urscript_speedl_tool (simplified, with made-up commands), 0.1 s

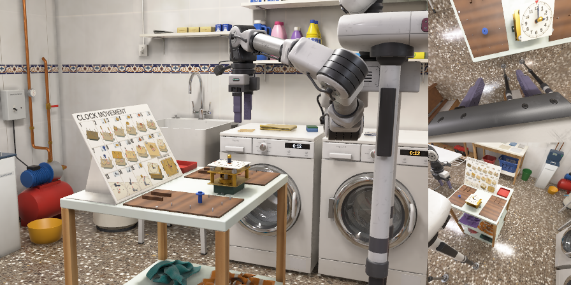R 82 147 1382, 0 100 0, 39 0 92, 70. Base. Camera 403, 0 16 99, 100 0 0

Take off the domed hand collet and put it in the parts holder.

speedl(in_tool([0.123, 0.179, 0.062, -0.03, 0.01, 0.03]), a=5)
rq_move(186)
set_base([0.000, 0.000, 0.00])
